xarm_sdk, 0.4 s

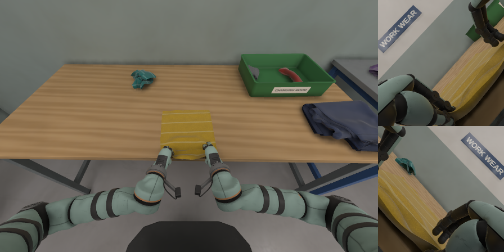R 422 -69 27, 54 7 -84, 83 12 54, 21, tips 13 21 105, 18 55 106, 4 53 106. L 417 75 23, 54 -7 -84, -83 12 -54, 0, tips 13 -34 106, 23 -41 105, 2 -42 106. Base. Head 0 43. Camera 151 0 541, 62 0 -78, 0 -100 0
right.set_servo_cartesian([422.2, -69.0, 27.1, 147.2, 0.0, 97.9])
right.set_gripper_position(219)
right.move_thumb(13.2, 20.7, 104.5)
right.move_index(18.1, 55.5, 105.6)
right.move_middle(3.5, 52.7, 105.6)
left.set_servo_cartesian([416.6, 74.8, 23.1, -147.1, 0.3, -98.1])
left.set_gripper_position(0)
left.move_thumb(12.6, -33.7, 106.0)
left.move_index(22.6, -40.5, 105.0)
left.move_middle(2.3, -41.8, 106.2)
base.move(0.0, 0.0, 0.0)
head.move(0.0, 43.1)

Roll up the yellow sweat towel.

right.set_servo_cartesian([418.2, -69.6, 24.4, 147.2, 0.0, 97.9])
right.set_gripper_position(49)
right.move_thumb(12.6, 28.2, 104.6)
right.move_index(18.1, 44.8, 105.9)
right.move_middle(3.5, 43.2, 105.7)
left.set_servo_cartesian([416.7, 74.9, 22.9, -147.1, 0.3, -98.1])
left.move_thumb(14.2, -56.3, 97.6)
left.move_index(16.4, -30.3, 100.7)
left.move_middle(3.8, -34.2, 102.2)
base.move(-0.1, 0.0, 0.0)
